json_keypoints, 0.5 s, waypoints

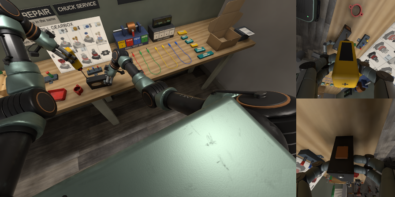R 681 16 55, 23 57 -79, -96 25 -10, 37, tips 0 -32 131, 12 22 130, -12 22 130. L 702 118 268, 12 -35 -93, 94 33 0, 36, tips 0 27 145, 12 -26 146, -12 -26 145. Base. Camera 113 -29 649, 44 -22 -87, -45 -89 0
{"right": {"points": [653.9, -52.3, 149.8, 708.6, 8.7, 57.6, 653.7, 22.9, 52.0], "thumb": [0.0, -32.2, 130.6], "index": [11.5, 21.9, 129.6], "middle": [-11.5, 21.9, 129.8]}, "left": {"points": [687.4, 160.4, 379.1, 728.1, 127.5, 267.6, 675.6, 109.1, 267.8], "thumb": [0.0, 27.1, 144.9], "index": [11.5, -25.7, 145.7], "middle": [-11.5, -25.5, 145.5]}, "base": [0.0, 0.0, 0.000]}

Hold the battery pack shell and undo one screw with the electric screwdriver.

{"right": {"points": [654.3, -52.6, 149.8, 702.2, 10.2, 57.0, 661.4, 20.7, 52.7], "thumb": [0.0, -19.6, 125.8], "index": [11.5, 12.6, 125.4], "middle": [-11.5, 11.0, 125.0]}, "left": {"points": [687.9, 160.4, 372.2, 720.6, 125.3, 260.3, 682.1, 111.7, 260.7], "thumb": [0.0, 1.7, 135.7], "index": [11.5, -4.9, 139.1], "middle": [-11.5, -4.1, 138.0]}}
